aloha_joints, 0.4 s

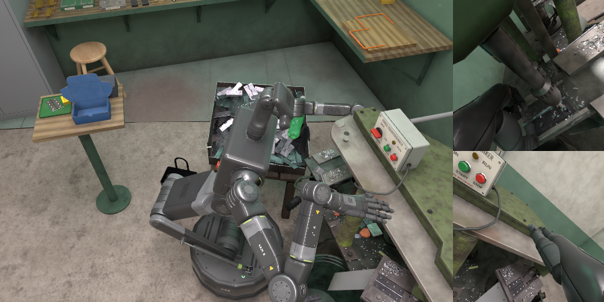R joints 80 54 -32 139 59 -98 53, 460 -199 987, 33 5 -94, 93 17 34, 29, tips 56 104 74, 27 143 97, 5 153 102, -17 142 102, -40 122 85. L joints 44 51 -20 76 85 -72 -53, 561 386 682, 3 -4 -100, -62 78 -5, 10, tips 17 -29 106, 18 -65 108, 6 -44 74, -10 -40 66, -22 -39 60. Torso joints 149. Base. Camera 196 -897 2017, -17 65 -74, 97 23 -2
[0.772, 0.892, -0.353, 1.323, 1.490, -1.257, -0.933, 0.10, 0.017, -0.029, 0.106, 0.018, -0.065, 0.108, 0.006, -0.044, 0.074, -0.010, -0.040, 0.066, -0.022, -0.039, 0.060, 1.396, 0.947, -0.552, 2.429, 1.021, -1.719, 0.922, 0.31, 0.056, 0.104, 0.074, 0.027, 0.143, 0.097, 0.005, 0.153, 0.102, -0.017, 0.142, 0.102, -0.040, 0.122, 0.085, 0.149, 0.000, 0.000, 0.000]

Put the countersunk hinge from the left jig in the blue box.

[0.765, 0.878, -0.357, 1.302, 1.485, -1.243, -0.954, 0.10, 0.017, -0.029, 0.106, 0.017, -0.065, 0.108, 0.006, -0.044, 0.075, -0.010, -0.041, 0.066, -0.021, -0.039, 0.060, 1.397, 0.946, -0.553, 2.428, 1.020, -1.718, 0.921, 0.31, 0.055, 0.104, 0.074, 0.027, 0.143, 0.097, 0.005, 0.154, 0.101, -0.018, 0.144, 0.098, -0.040, 0.122, 0.086, 0.149, 0.000, 0.000, 0.000]
